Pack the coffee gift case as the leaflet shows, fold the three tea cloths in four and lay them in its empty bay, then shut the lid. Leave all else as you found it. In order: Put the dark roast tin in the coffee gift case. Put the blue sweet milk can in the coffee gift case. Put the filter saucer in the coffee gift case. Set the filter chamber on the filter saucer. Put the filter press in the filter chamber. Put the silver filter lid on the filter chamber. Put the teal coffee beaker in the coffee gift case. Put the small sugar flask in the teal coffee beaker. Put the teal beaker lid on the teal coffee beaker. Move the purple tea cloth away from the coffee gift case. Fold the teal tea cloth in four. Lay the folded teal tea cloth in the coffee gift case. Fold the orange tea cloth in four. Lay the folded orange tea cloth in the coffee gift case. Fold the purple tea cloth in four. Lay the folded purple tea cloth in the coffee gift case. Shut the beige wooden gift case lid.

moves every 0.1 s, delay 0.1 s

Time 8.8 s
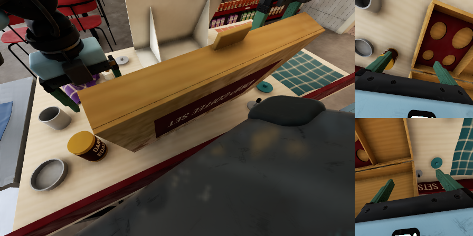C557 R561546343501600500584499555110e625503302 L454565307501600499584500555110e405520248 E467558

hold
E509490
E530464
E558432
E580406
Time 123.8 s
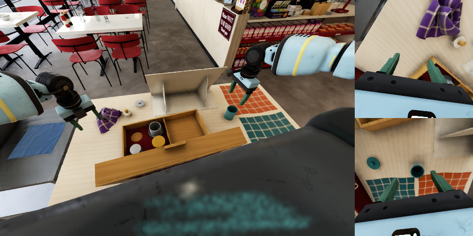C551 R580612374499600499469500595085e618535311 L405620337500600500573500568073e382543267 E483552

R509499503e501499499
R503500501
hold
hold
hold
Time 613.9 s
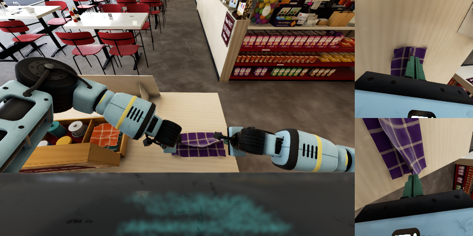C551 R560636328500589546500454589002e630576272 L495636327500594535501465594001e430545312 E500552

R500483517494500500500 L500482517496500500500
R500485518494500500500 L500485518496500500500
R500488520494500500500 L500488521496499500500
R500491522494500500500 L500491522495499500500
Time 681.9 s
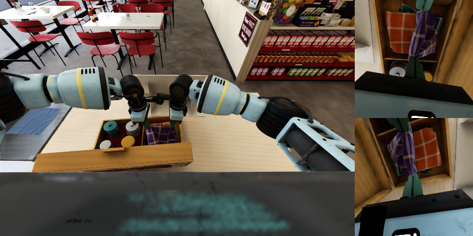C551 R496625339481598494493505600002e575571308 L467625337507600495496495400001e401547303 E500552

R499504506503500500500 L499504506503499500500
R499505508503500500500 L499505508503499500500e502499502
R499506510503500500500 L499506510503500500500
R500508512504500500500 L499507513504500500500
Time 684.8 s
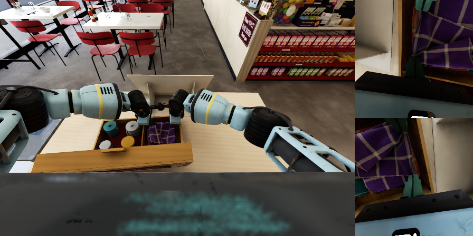C551 R494646359481596520494479598002e567578305 L466646357507598520496520402001e407558305 E500552

R500502500500500500513 L500502500501500500514
hold
R500501500
hold
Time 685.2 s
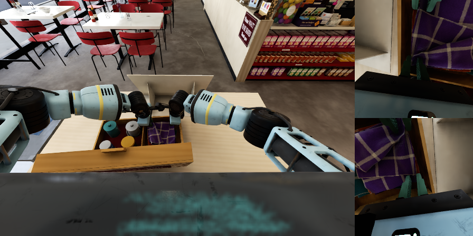C551 R494647359481596520494479598015e567579305 L466647357507598521496521402015e407558305 E500552

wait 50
R500497500 L500498500
R500495500 L500495500499500500500
R501492500499500499500 L499492500e500492501
R501490499 L499490499499499500500
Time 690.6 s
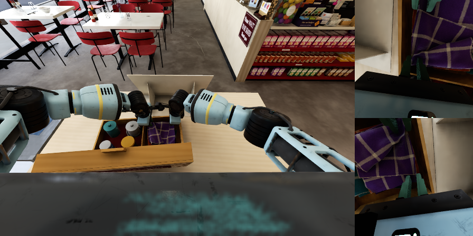C551 R494645359481596519494479598015e567578306 L466645357507598520496521402015e407557305 E500552

R500487499499500500500 L500488498
R500487498498500500500 L500486498498500500500
R500483498498499500500e503489504 L499483499498500500500
R501482497498499500500 L499482497498501500500
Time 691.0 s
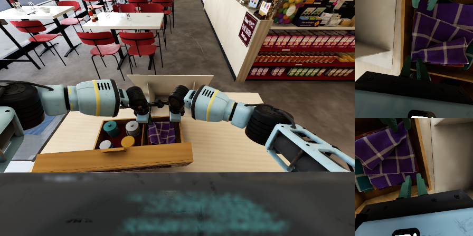C551 R494640359482597517494481598015e568575307 L466639357507598518497519402015e405553305 E500552

R501482495498500500500 L498482496497502500500
R501483494497501499500 L497483495497504501500
R501482494497501499500 L496483494497505501500
R501483493497501499500 L495483494497505501500
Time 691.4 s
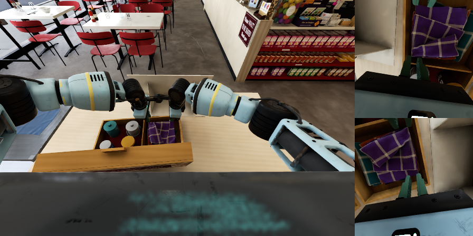C551 R495632357482597514494485599015e570571309 L465632355507599514492515401015e403549304 E500552

R502483493497501499500 L495484494497504501500
R501483493497501499500 L496483494497504500500
R501484493497501499500 L496484494497505500500
R501486493497501499500 L496486494497505501500
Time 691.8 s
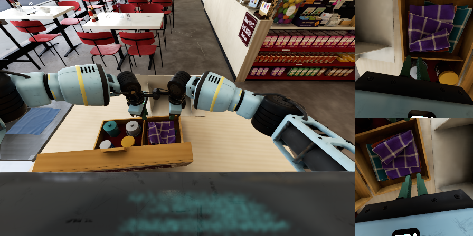C551 R495624354484598510495489599015e571568310 L463624352507599510485511402015e400545303 E500552

R501488495 L497488495498503501500
R501490496498501500500 L498490497498502500500
R501493497 L498493498498502500500
R500495498 L498495498
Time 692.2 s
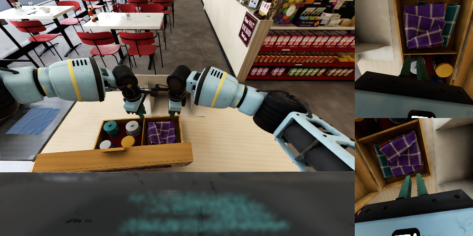C551 R496619351485599507497492600015e572566310 L461619350507600506481507402015e399543302 E500552

R500497499 L499497499
hold
hold
L500500500500501500500
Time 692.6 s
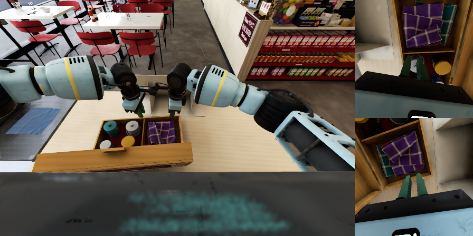C551 R496618351485599507497492600015e572566310 L461618350507600505480507402015e398543302 E500552

hold
hold
R500500500499498499500 L498498498500501500500
R500500499499496499500 L496496496499502500500
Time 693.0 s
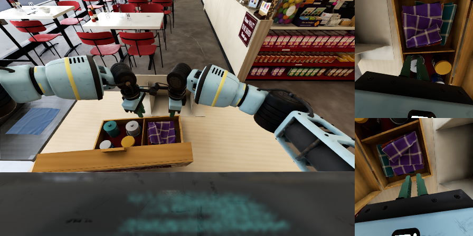C551 R496618351485599507497493600015e572566310 L461618350507600505479507403015e398543302 E500552

R499500498499494499500 L494493494499503501500
R499500497499493499500 L491491492499505501500
R499500497499491499500 L489488491499506500500
R499500496499488498500 L487486489498507500500
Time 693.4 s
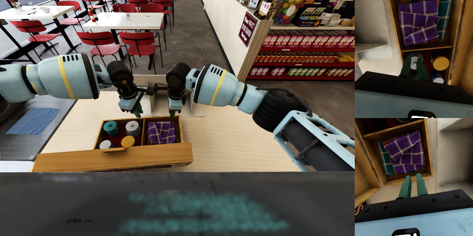C551 R496618350486599503485495599015e571565310 L457614346507600503472505404015e394541299 E500552

R498499496499486498500 L484484486498509501500e485488489
R498499495498485497500 L482482484498510501504
R499500495498484497500e493493502 L481480483497510501500
R498500494498484498504 L482479483497511500509
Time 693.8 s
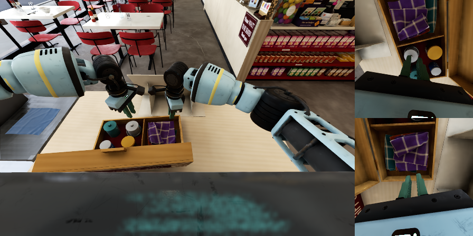C551 R495618348490599499466498594015e568563311 L451607340506600500460502408019e387536293 E500552

R497501495499483498500 L486480483497512500500
R496502494500482498500 L491480484497512500508
R494502494500482499500 L496481484498512499500
R493503494500483499504 L499481484498512498507
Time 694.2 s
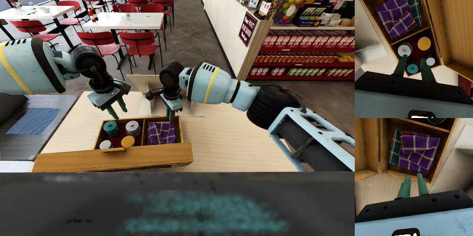C551 R494619346494600495442500582019e564563311 L445598333506600495444500417036e381533288 E500552

R493504494501483499500 L501482484497512498500
R493504494501482500500 L502481484497512498509
R493503494501482500500 L502481484498512498500
R493503494501482500505 L502481484498513498507
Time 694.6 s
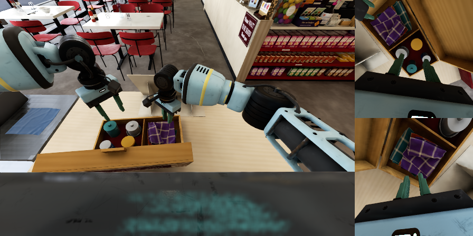C551 R491620343496600494423500563023e561563311 L446590326508599491430499429052e379530285 E500552

R493504493501482500500 L502482484497513499500
R493504493500482500500 L502482484497512499509
R493504494500482500500 L502482484498512498500
R493504494501483500504 L502481483498512498508
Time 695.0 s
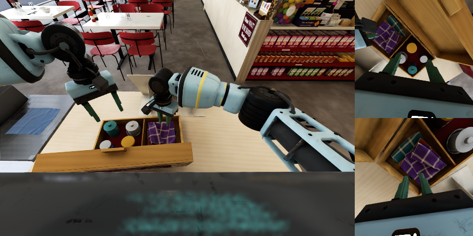C551 R488622340498600494408500540028e558563310 L446581319508599486417499444068e378528283 E500552

R492506494501483500500e492497500 L504483483497513498500
R493508495501482500503 L506486481497513498507
R494512496501482500500 L509488479498512499500e503491500
R494516496500482500500 L512491478499512500508
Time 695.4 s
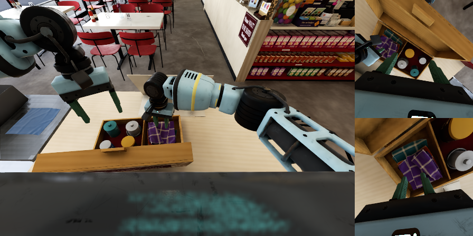C551 R484625338500600495401500513035e555563310 L448574311508598481408500461084e378525283 E500552

R494517496500483500500 L514493477499513500500
R495517497500484500503 L514494477498512500506
R495516497500485500500 L513495480498510500500
R496514498500487500500 L511496482499509499504
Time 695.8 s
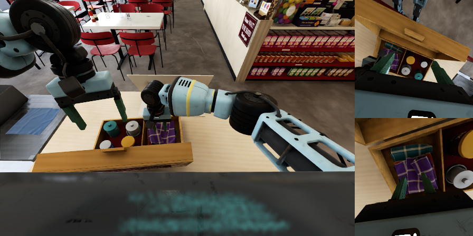C551 R482632336501600495401501487038e551567309 L454571301504597478402499478098e381523285 E500552

R497512498501490500500 L509496485499508499500
R497509498501491500500 L507496487499507500500
R498507498500493500500 L506498491499505500500
R499505499500496500503 L504499494500503500500
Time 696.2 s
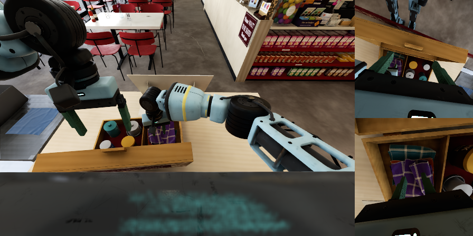C551 R481637335502600496404501472038e549569308 L458570295502597477401499490102e383522287 E500552

R499503500500498500500 L502499497
hold
hold
hold
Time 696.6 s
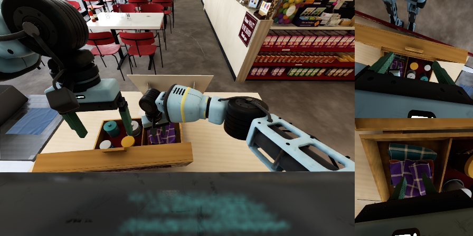C551 R480638335503600496405501469041e548569307 L459569294502597477400500491102e384521287 E500552

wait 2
R500501500
R500503500
R500505500
R500506500500500501500
R500507500
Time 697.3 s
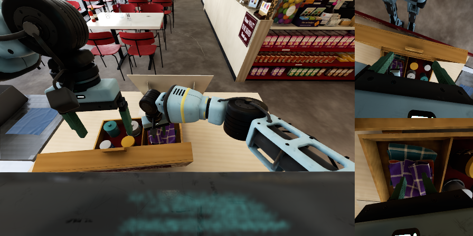C551 R480640335502600496405501469041e548570307 L459569294502597477400500491102e384521287 E500552

R500509500
R500511500
R500513500
R499513500499500501500
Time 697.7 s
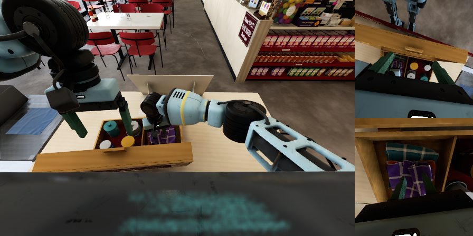C551 R480645335502600496405500469041e548572306 L459569294502597477400500491102e384521287 E500552

R499512500
R500511500500501500500
R500510500
R500508500
